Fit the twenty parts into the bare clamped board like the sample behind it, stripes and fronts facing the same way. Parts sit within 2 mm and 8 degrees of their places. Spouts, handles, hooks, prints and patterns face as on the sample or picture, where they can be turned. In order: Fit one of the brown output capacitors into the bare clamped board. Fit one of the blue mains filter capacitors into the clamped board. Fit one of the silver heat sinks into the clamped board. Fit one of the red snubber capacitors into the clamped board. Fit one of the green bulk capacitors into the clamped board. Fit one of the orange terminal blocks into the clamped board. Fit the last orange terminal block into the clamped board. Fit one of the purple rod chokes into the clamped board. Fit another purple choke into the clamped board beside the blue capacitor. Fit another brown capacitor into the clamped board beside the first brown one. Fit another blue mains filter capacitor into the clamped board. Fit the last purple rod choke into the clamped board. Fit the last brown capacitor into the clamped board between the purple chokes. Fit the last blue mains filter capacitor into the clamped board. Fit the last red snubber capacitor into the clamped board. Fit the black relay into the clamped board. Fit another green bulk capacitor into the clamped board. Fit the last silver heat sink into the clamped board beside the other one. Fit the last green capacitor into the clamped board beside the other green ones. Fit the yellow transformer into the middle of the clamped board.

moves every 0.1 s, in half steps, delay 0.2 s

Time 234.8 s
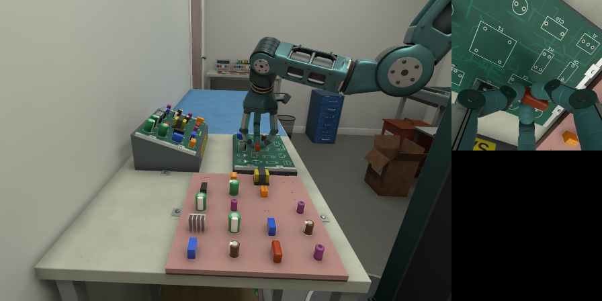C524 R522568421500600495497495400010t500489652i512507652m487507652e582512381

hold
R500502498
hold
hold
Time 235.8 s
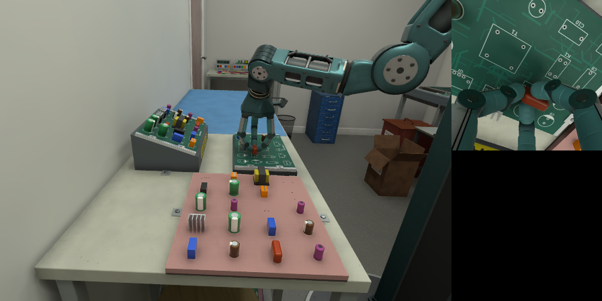C524 R521572423499600497498497400010t500489652i512507652m487507652e582512381

R500508500
R500504500
hold
hold
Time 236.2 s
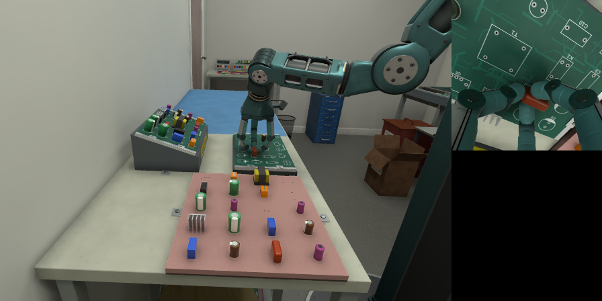C524 R521573424499600497498497400010t500489652i512507652m487507652e581512381

Rt500503499i495497498m505497498
R500502500t500499500i499500500m501500500
Ri501500500m499500500
Rt500498500i501501500m499501500
Rt500498500i502501500m498501500
Rt500497500i502501500m498501500
Rt500492500i506504500m494504500
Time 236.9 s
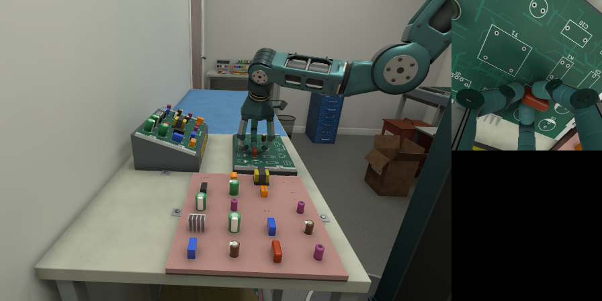C524 R521574424499600497498497400014t500487652i514508652m486508652e581512381

R500498500i505503500m495503500
Rt500494500m497502500
hold
hold
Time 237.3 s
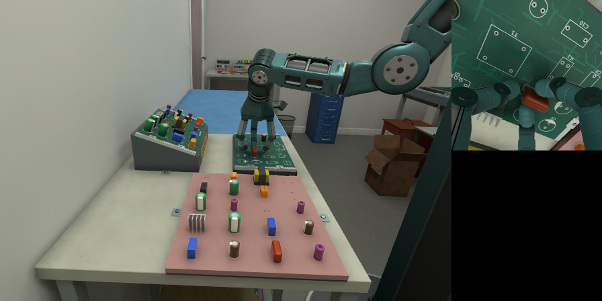C524 R521574424499600497498497400026t500480652i519511652m481511652e581512381

Rt500499501
R500498500
hold
R500492500
R500482498
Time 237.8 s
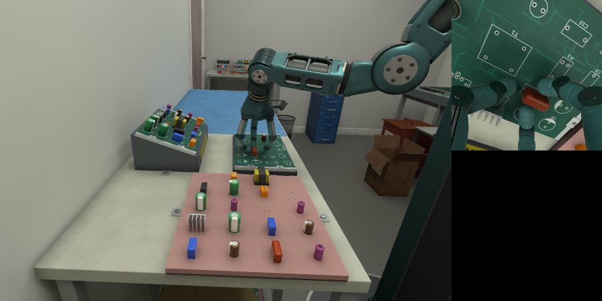C524 R521573424499600497498497400029t500477653i520511652m481511652e581512381

R496466488
R492452473500502500500
R483450448502506500500
R472460417502510498500
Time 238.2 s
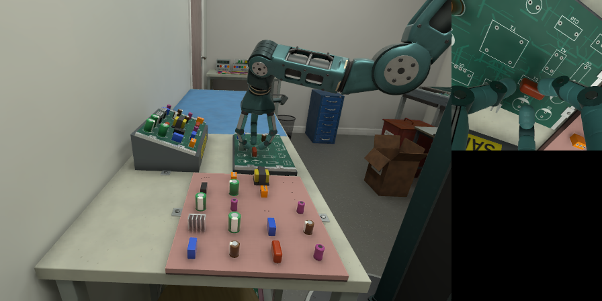C524 R520568422499600497498497400029t500477653i520511652m481511652e582512381

R465474396500510498500
R462488384500512500500
R464500384502512500500
R465506390502512498500
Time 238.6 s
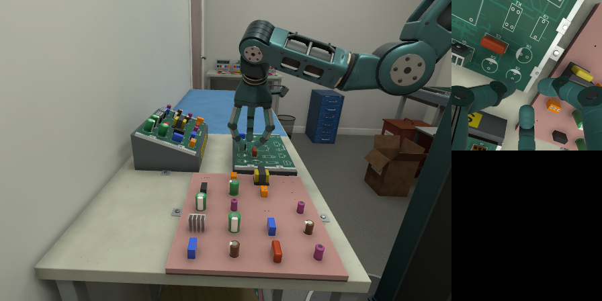C524 R514560403499600498491498400029t500477653i520511652m481511652e578511375

R469516403500510498500
R475526421500508500500
R482534442500506500500
R487540463
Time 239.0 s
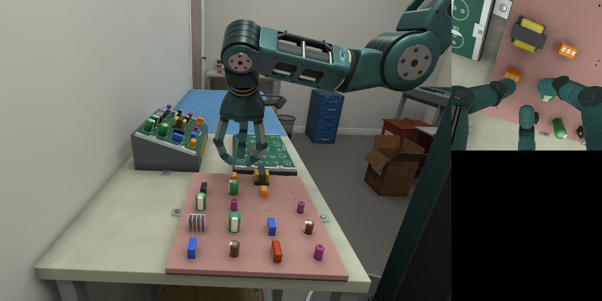C524 R506563378500600500481500402029t500477653i520511652m481511652e569507364

R493538481498502500500
R499528492
R500516500
R500506502
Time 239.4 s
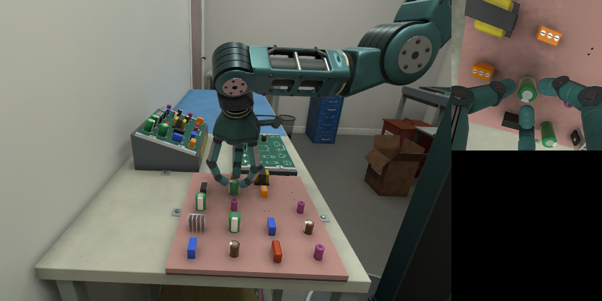C524 R505571372500600500479500402029t500477653i520511652m481511652e566504362

hold
hold
Rt500505500i496498500m504498500
hold
Rt500506500i496498500
